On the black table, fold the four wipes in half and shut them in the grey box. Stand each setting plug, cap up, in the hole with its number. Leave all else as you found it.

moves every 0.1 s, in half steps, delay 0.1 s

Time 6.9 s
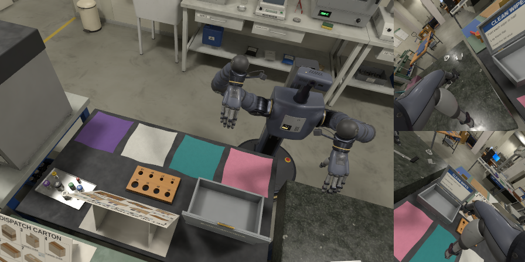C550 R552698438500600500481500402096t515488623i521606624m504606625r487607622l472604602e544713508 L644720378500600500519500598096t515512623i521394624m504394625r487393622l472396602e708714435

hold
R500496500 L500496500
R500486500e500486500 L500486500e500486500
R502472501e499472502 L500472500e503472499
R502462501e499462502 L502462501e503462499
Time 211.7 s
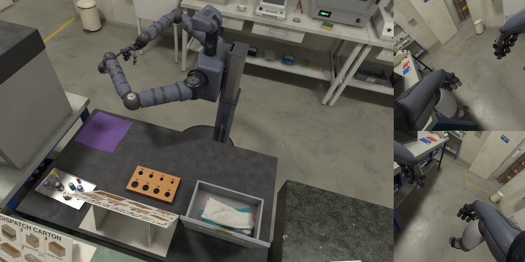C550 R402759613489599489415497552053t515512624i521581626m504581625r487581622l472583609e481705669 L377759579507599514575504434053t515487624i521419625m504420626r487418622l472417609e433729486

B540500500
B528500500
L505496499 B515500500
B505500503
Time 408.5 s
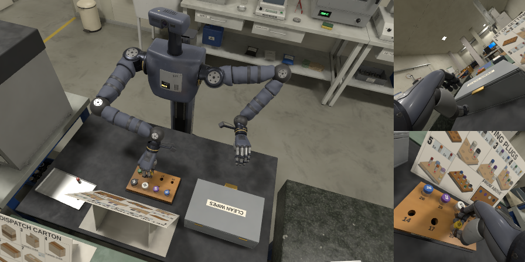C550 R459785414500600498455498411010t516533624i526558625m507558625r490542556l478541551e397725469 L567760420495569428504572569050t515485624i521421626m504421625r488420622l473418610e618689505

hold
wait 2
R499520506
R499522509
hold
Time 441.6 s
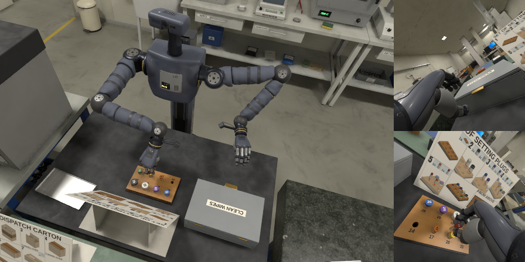C550 R466771410500600500454500411006t515535624i524555626m506555625r490543556l478542551e401715466 L567760419495569428504572569050t515485624i521421626m504421625r488420622l473418610e617690505

R573502487
R570506488e566514490
R563512488
R545522490
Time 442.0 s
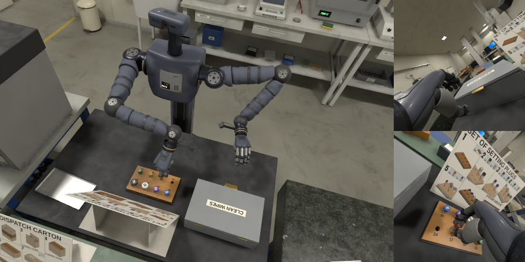C550 R482772407500600500455500411006t515535624i524555626m506555625r490543556l478542551e417717462 L567760419495569428504572569050t515485624i521421626m504421625r488420622l473418610e617690505

R527532493
R512534495
R501532498
R499520502
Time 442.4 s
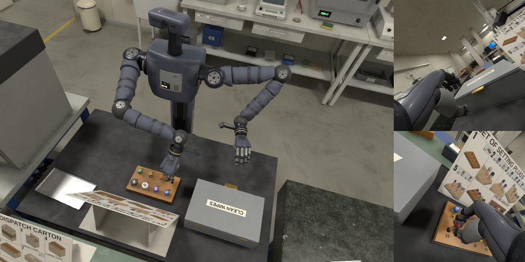C550 R487779406500600500454500411006t515535624i524555626m506555625r490543556l478542551e425720462 L567760419495569428504572569050t515485624i521421626m504421625r488420622l473418610e618690505

hold
hold
hold
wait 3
R499500502495498497500
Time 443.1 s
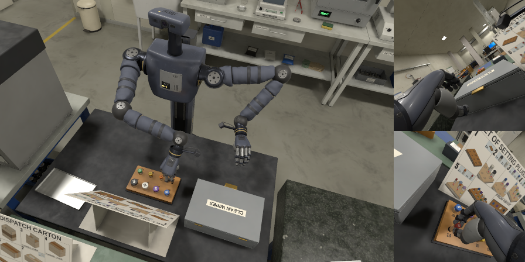C550 R487781406500600500455500411006t515535624i524555626m506555625r490543556l478542551e425721462 L567760419495569428504572569050t515485624i521421626m504421625r488420622l473418610e618690505

R496502502492498493500t500510497e479516504
R496504502496500495500e487528506
R497504501e497522505
R500504500
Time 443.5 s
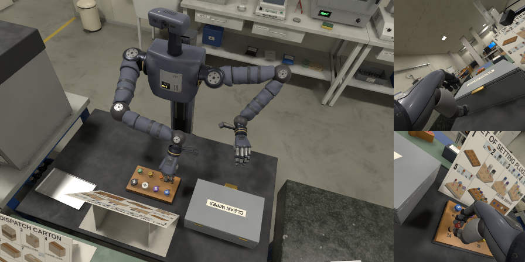C550 R486781406503600497455498411006t515535624i524555626m506555625r490543556l478542551e422724463 L567760419495569428504572569050t515485624i521421626m504421625r488420622l473418610e617690505

R502506501
R502506501
R500506500
R500506500
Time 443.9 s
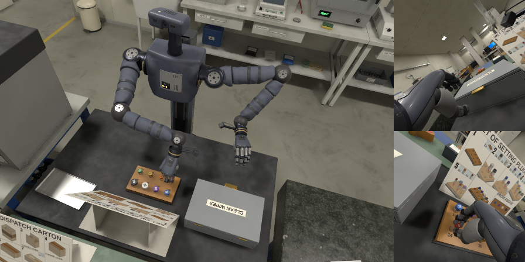C550 R487783406503600497455498411006t515535624i524555626m506555625r490543556l478542551e423726463 L567760419495569428504572569050t515485624i521421626m504421625r488420622l473418610e618690505

R499508502t500511496i499493497
R500510500t501512496i499492497m500495498
R498510499t501514495m500494498
Ri498492497
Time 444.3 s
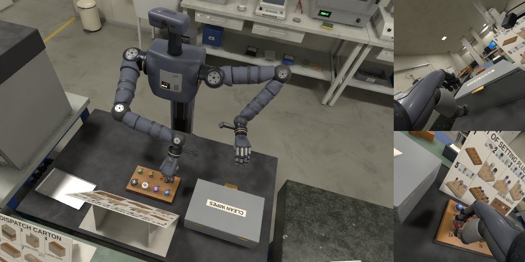C550 R487783406503600496455498411005t515535624i525554626m506555625r490543556l478542551e423726463 L567760419495569428504572569050t515485624i521421626m504421625r488420622l473418610e618690505

Rt501514495
Rm499493497
hold
hold
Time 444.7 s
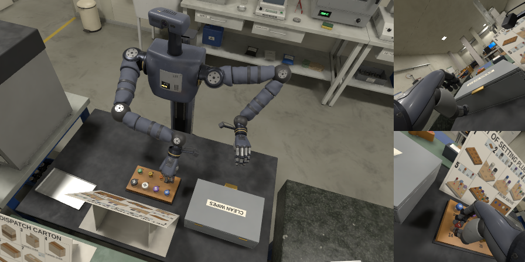C550 R487784406503600496455498411004t515536623i525554626m506555625r490543556l478542551e423726463 L567760420495569428504572569050t515485624i521421626m504421625r488420622l473418610e618690505

R499508502
R499510502
R499512502
R501514503
R501514503
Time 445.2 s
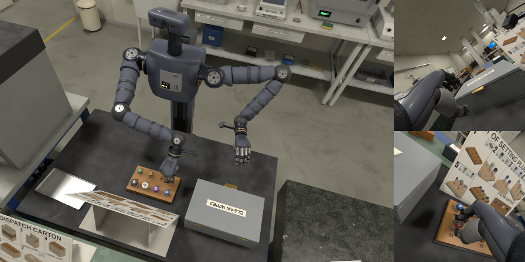C550 R487784406503600496455498411004t515536623i525554626m506555625r490543556l478542551e423727463 L567760420495569428504572569050t515485624i521421626m504421625r488420622l473418610e618690505

R499512502
R499512502
R499512502
hold
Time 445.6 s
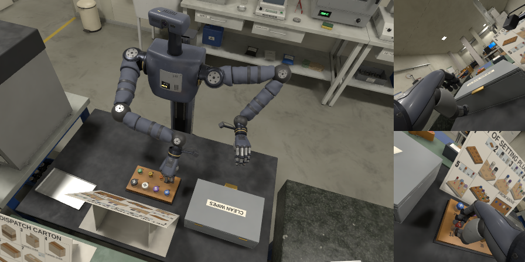C550 R487785406503600496455498411004t515536623i525554626m506555625r490543556l478542551e423727463 L567760420495569428504572569050t515485624i521421626m504421625r488420622l473418610e618690505

hold
R499514502
R499516502
R499516502t502513496i497491497
R499516502
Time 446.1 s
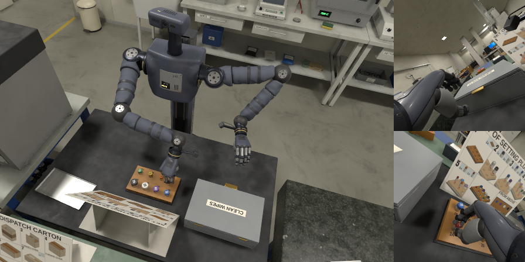C550 R487785406503600496455498411004t515536623i525554626m506555625r490543556l478542551e423727463 L567760420495569428504572569050t515485624i521421626m504421625r488420622l473418610e618690505

hold
R499512502
hold
hold
hold
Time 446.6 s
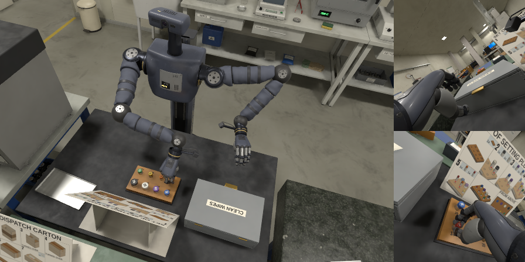C550 R487786406503600496455498411004t515536623i524555626m506555625r490543556l478542551e423728463 L567760420495569428504572569050t515485624i521421626m504421625r488420622l473418610e618690505

R499514502
R499516502
R499516502
R499516502
hold
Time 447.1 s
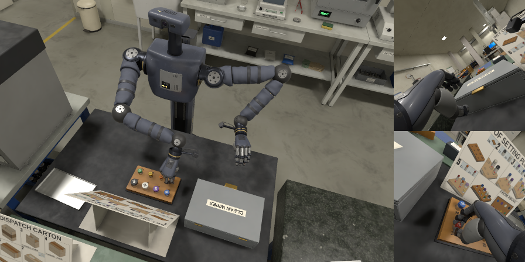C550 R487787406503600496455498411004t515536623i524555626m506555625r490543556l478542551e423728463 L567760420495569428504572569050t515485624i521421626m504421625r488420622l473418610e618690505

R499514502
hold
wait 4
R498504499t504523491i496485493m500489494r500500501 L501500498
R498498499i496486494
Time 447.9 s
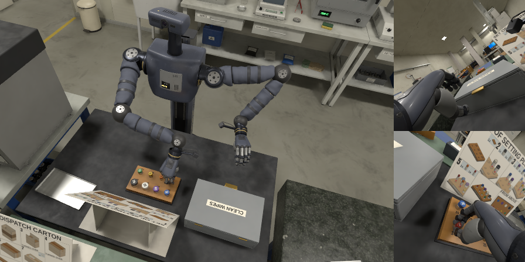C550 R487788406503600496455498411004t515536623i524555626m506555625r490543556l478542551e423728463 L567760420495569428504572569050t515485624i521421626m504421625r488420622l473418610e618690505

R500498500t501508497i499495498m500496498r499500500
R500498500t500499500i500501500m499501500r500500499
Rt500497500i500502500m499502500
Rt500496500i500503500m500503500
